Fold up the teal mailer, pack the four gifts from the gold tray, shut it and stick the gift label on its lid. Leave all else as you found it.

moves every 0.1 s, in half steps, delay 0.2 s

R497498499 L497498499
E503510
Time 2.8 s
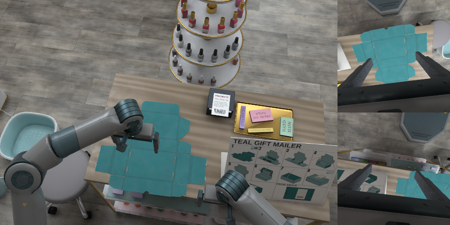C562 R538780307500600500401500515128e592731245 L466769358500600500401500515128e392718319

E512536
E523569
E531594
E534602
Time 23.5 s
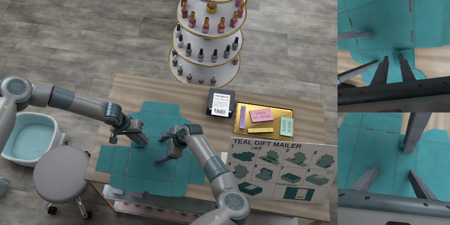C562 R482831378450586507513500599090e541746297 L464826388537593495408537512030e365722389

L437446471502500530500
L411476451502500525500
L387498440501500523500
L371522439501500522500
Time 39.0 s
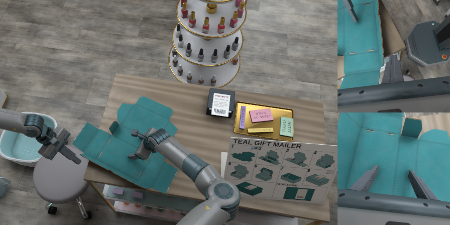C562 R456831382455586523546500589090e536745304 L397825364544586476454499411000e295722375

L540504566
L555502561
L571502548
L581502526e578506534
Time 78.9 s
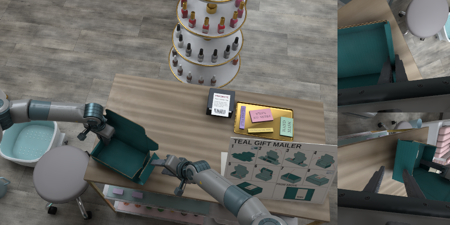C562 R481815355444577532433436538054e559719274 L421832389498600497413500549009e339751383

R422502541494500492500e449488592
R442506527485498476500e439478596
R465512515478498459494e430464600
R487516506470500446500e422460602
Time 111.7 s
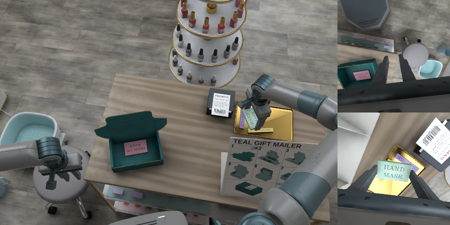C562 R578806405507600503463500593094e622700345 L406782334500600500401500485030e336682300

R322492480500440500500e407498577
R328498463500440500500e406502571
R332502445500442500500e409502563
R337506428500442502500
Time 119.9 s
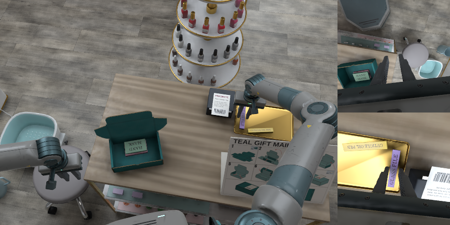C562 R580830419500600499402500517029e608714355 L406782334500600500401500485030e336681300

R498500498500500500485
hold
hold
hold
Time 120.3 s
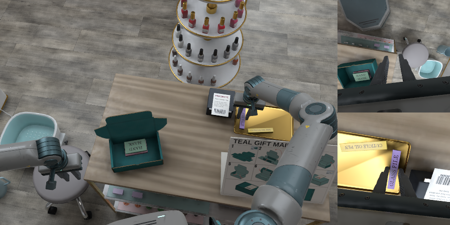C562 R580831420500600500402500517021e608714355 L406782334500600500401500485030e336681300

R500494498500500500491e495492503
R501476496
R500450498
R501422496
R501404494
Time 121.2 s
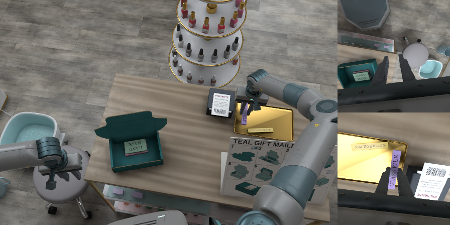C562 R580815419500600500402500517021e614704352 L406782334500600500401500485030e336681300

R498488498
hold
hold
hold
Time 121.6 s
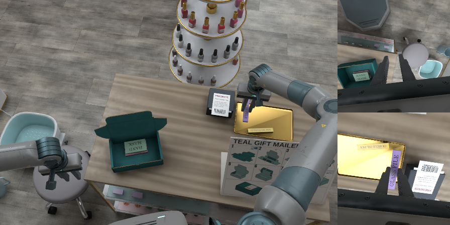C562 R580811419500600500402500517021e615702352 L406782334500600500401500485030e336681300

R473488482500508500500
R442478466500518500500e495484505
R401468445500530500500e490474510
R369464430500540500500e478474520
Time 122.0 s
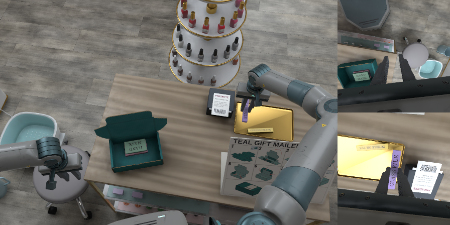C562 R577809417500600500402500521021e615701352 L406782334500600500401500485030e336681300

R348468424500546500500e461478533
R338478422500550500500e446484542
R334490425500552502500e428494553
R331500428500552502500
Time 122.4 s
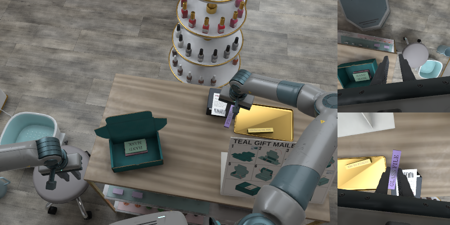C562 R558805407501600501409500540021e613698354 L406782334500600500401500485030e336682300

R328506432498552502500
R328512434500552502500
R328514434500554502500
R328516432500554502500e368530555
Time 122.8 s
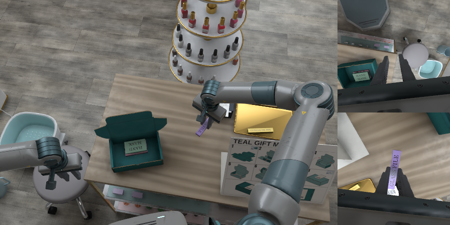C562 R530805396501600500424500565021e600697363 L406782334500600500401500485030e336682300

R329512426500550502500e361526549
R334510421500548502500
R338506414502546502500
R340506412502546502500
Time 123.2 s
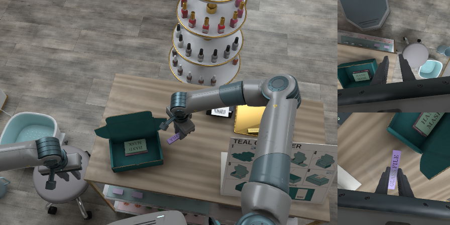C562 R502808386501600500446501584021e580701372 L406782334500600500401500485030e336681300

R341510418500546502500e348536516
R345518431500544502500
R369542451500534502500
R401568467502522502500
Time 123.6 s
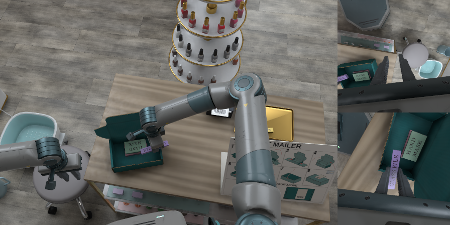C562 R476809372501600500470500595021e556707377 L406782334500600500401500485030e336681300

R440590482502512502500
R473596492
R492584498
R500564500502500500510
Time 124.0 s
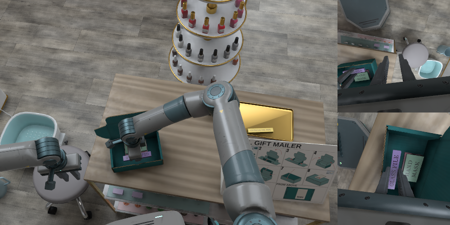C562 R460821367501600500482500598021e537716376 L406782334500600500401500485030e336681300

R502538500502500500508
R502518498
hold
hold
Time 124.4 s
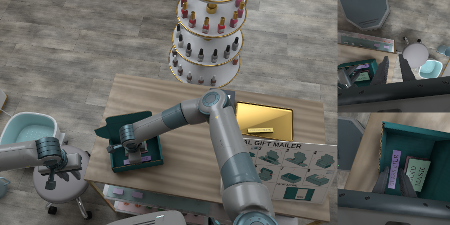C562 R459831367500600500483500599029e534725373 L406782334500600500401500485030e336681300

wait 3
R504498499
R504500499
hold
R504500499
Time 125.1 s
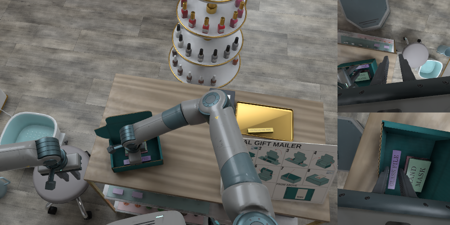C562 R459831367500600501483500599029e535725373 L406782334500600500401500485030e336681300

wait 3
R502468498
R504434499
R512398500e521428519
R530382504
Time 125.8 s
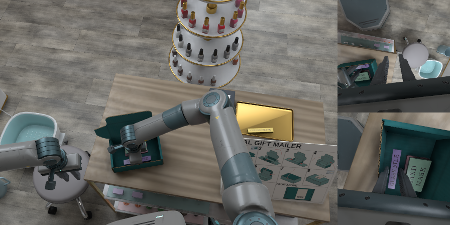C562 R460831367500600500483500599029e535725373 L406782334500600500401500485030e336681300

R574396515498502500500
R617422526498504500500
R649452541
R664472548498504500497
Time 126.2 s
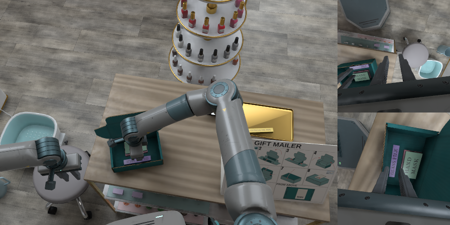C562 R464814368500600501483499599029e541712376 L406782334500600500401500485030e336681300

R669484553498504500497e656468477
R668488555500506500500
R668488559500506500500
R667490563500506498500
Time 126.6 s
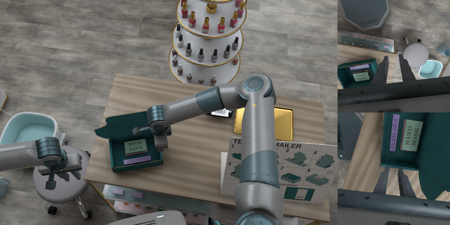C562 R489808376499600500485500599026e567706375 L406782334500600500401500485030e336681300

R663490570
R660490574500504498500e609480449
R660492574500506500500e596484448
R663492570500506500500e591488445
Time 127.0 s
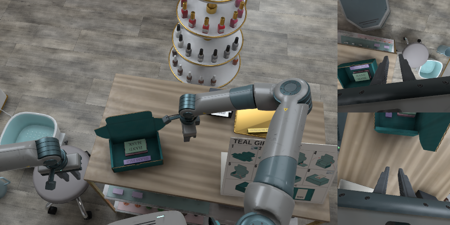C562 R519806388499600500488500599026e595701365 L406782334500600500401500485030e336681300

R665494560500506500500e587492442
R670498547500506498500e581496441
R673508531500506498500e578502438
R674514517e580506431
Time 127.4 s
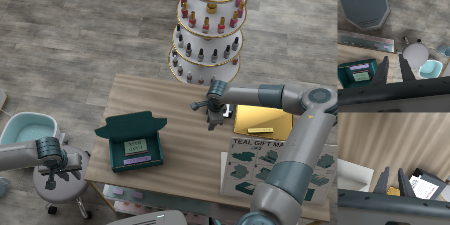C562 R542805398499600500491500600026e607700358 L406782334500600500401500485030e336681300

R675526505500504498500e571512433
R674534499500506498500e562514437
R668544496e553518441
R657552493e540520453
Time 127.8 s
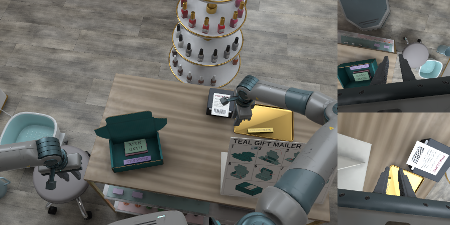C562 R570808403499600499494500600026e621700347 L406782334500600500401500485030e336681300

R630552492500504500500
R599544494
R562528494
hold
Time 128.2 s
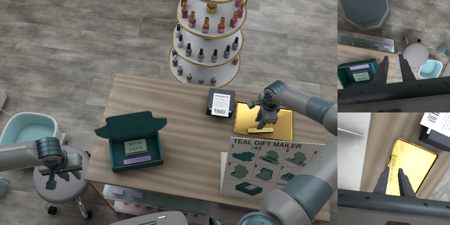C562 R596816402499600499496501600026e629703338 L406782334500600500401500485030e336682300

hold
hold
hold
hold
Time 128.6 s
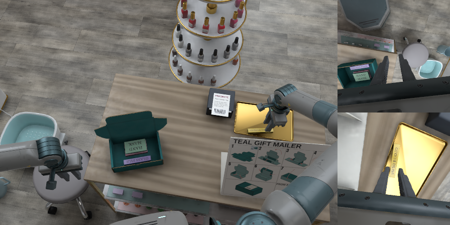C562 R603820402499600499497501600026e630705336 L406782334500600500401500485030e336682300

hold
R496496497
R495496497
hold
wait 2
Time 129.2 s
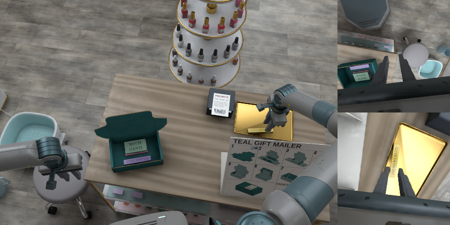C562 R603820402500600499497501600026e630705336 L406782334500600500401500485030e336682300

hold
R501516496502500498500
R503534496
R505544497
R502544498
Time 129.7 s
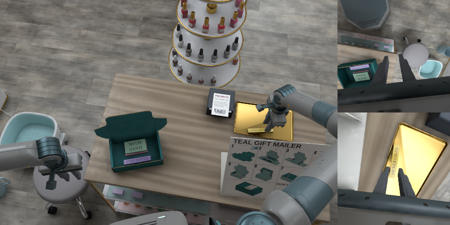C562 R603821402500600500497500600026e630705336 L406782334500600500401500485030e336682300

R500540498
R498536498
hold
R498510498
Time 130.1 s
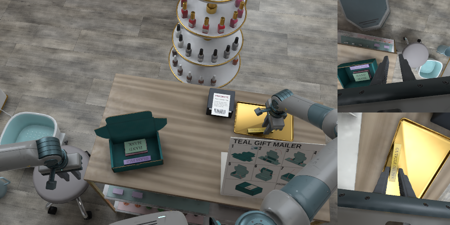C562 R604828402500600500497500600026e628708338 L406782334500600500401500485030e336682300

hold
R500500498500502500486
hold
R498498498
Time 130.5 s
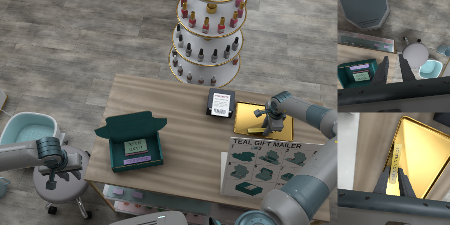C562 R604831402500600500497500600026e627710339 L406782334500600500401500485030e336682300

hold
R498494498
R498476498502500500492
R498452498
R496428499
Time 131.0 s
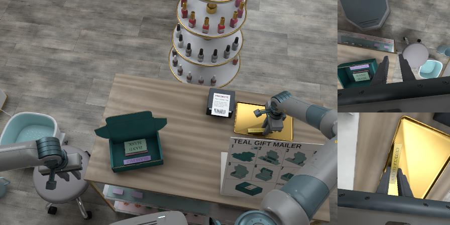C562 R604831402500600500498500600019e627710339 L406782334500600500401500485030e336682300

R492412498e515460489
R487412502498500500500e510460492
R485422501
R490448500
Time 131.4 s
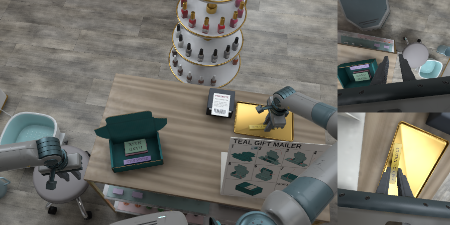C562 R603820402500600501498499600019e630706336 L407782334500600500401500485030e336682300

hold
hold
R498494498
hold
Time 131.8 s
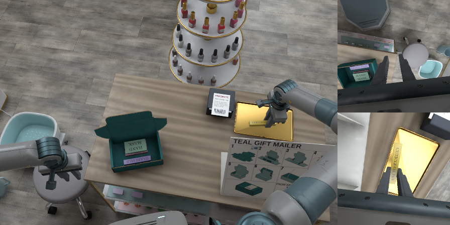C562 R602812402500600500498500600019e631701334 L406782334500600500401500485030e336681300

hold
R471484504
R438472512502498500500
R394464517500496500500
R362464515500494500500
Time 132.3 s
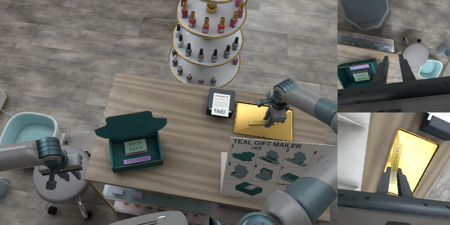C562 R600811403500600500498500600019e631701335 L407782334500600500401500485030e336681300

R339470510e436492573
R328476503500494500500e425490578
R324482494500494500500e418492579
R324488484500494500500e410494580
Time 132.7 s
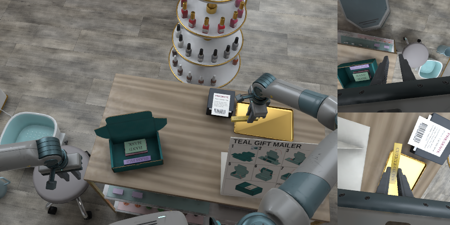C562 R574805405500600500495500600019e622699346 L406782334500600500401500485030e336682300

R324494474500494500500
R324498464
R328504452500494502500
R330508443500494502500
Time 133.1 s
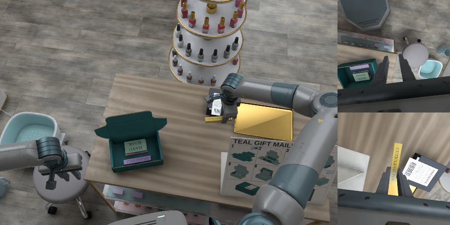C562 R549804403501600500492500600019e611698355 L406782334500600500401500485030e336681300

R334510433500494502500e390516559
R335512429502494502500e380514557
R338512426502494502500
R340512422
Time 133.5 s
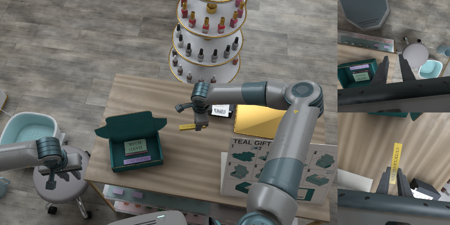C562 R521806394501600500489500599019e595701366 L406782334500600500401500485030e336681300

R344510415500494502500
R347508409
R347508411500494500500e356526526
R349514418500494500500e347528518
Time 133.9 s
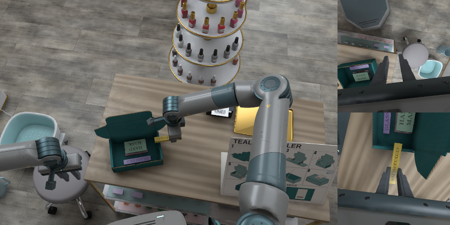C562 R495808382500600501486499599019e575704373 L406782334500600500401500485030e336681300

R364534437
R384554458
R425576478500498502500
R461586490
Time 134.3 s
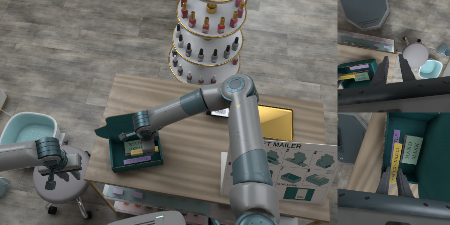C562 R469813369501600500483500599019e546711377 L406782334500600500401500485030e336681300

R489578496
R500560498502500502510
R502534498502500502508
R500516498
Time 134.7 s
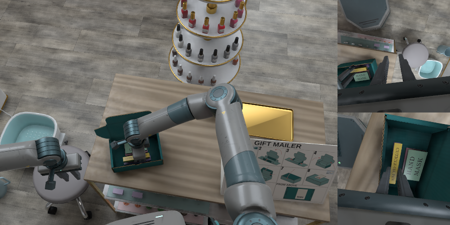C562 R464826368501600500483500599019e540720375 L406782334500600500401500485030e336681300

hold
hold
hold
hold
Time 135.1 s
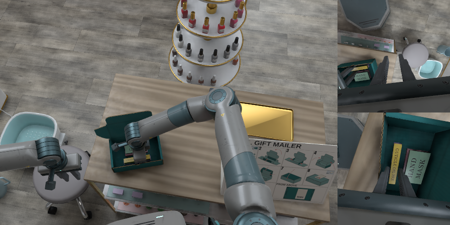C562 R464828368500600500483500599027e539722374 L406782334500600500401500485030e336681300

hold
R504498499
R506500499
hold
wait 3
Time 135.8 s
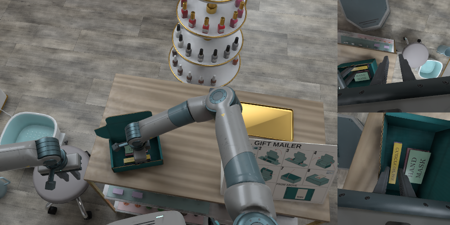C562 R464828368500600500483500599027e540722374 L406782334500600500401500485030e336681300

R502470498 L497504526495488493512
R504440499500500500509 L493510556489474485500
R518408502e521432515 L487516593481458474500
R536388505500500502500e552422515 L486520618474444466500
